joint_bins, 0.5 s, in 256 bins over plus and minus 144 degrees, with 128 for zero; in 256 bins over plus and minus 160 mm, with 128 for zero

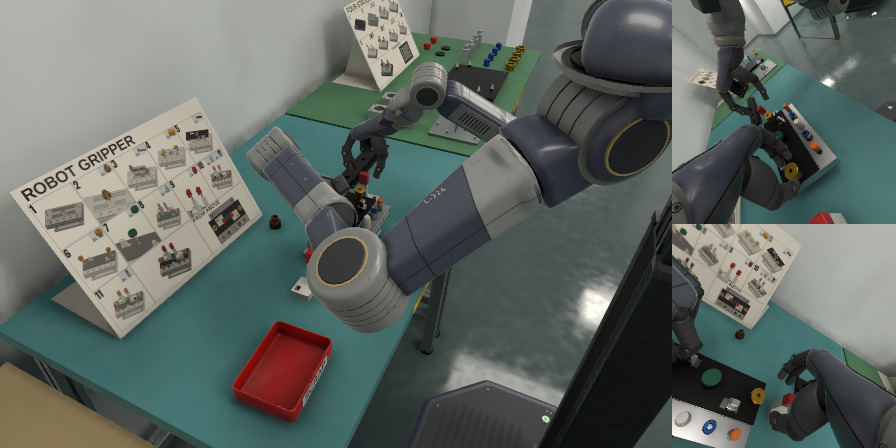R joints -2 12 -18 108 -10 -85 28, 474 -105 135, 1 7 -100, 99 -13 0, 44, tips 12 17 124, 24 77 125, 6 77 125, -10 42 59, -22 40 54. L joints 39 60 -85 77 93 -69 -64, 475 80 111, -1 -1 -100, 8 100 -1, 27, tips 19 -26 124, 24 -69 126, 5 -68 125, -10 -42 58, -22 -41 53. Torso joints 674. Base. Camera 125 748 701, 35 -71 -62, -90 -44 1

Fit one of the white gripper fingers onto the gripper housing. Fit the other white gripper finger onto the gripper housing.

138 126 135 128 143 132 109 133 128 128 128 128 128 128 128 128 128 128 128 130 128 128 130 133 128 127 136 122 133 146 132 126 134 128 128 123 128 128 122 128 128 128 132 128 128 130 127 128 128 128
